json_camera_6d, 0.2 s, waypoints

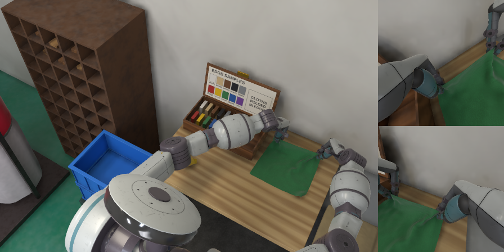R 631 138 1783, -35 41 84, 42 -74 53, 0, tips 20 49 154, 31 61 154, 7 61 154. L 454 65 1857, 7 68 73, -61 61 -50, 0, tips 17 -49 153, 31 -58 153, 4 -62 155. Base. Camera 1524, -1 -64 -77
{"right": {"position": [0.631, 0.138, 1.783], "rotation": [-0.837, -0.540, -0.090, 0.419, -0.737, 0.530], "gripper": 0.000, "thumb": [0.020, 0.049, 0.154], "index": [0.031, 0.061, 0.154], "middle": [0.007, 0.061, 0.154]}, "left": {"position": [0.454, 0.065, 1.857], "rotation": [0.787, 0.410, -0.462, -0.613, 0.609, -0.503], "gripper": 0.000, "thumb": [0.017, -0.049, 0.153], "index": [0.031, -0.058, 0.153], "middle": [0.004, -0.062, 0.155]}, "base": [0.000, 0.000, 0.000]}

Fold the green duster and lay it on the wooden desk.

{"right": {"position": [0.634, 0.136, 1.785], "rotation": [-0.837, -0.538, -0.095, 0.417, -0.741, 0.527], "gripper": 0.000, "thumb": [0.026, 0.083, 0.139], "index": [0.028, 0.039, 0.145], "middle": [0.007, 0.050, 0.148]}, "left": {"position": [0.456, 0.062, 1.860], "rotation": [0.789, 0.410, -0.458, -0.610, 0.611, -0.504], "gripper": 0.001, "thumb": [0.026, -0.081, 0.139], "index": [0.028, -0.040, 0.145], "middle": [0.007, -0.050, 0.148]}, "base": [0.000, 0.000, 0.000]}
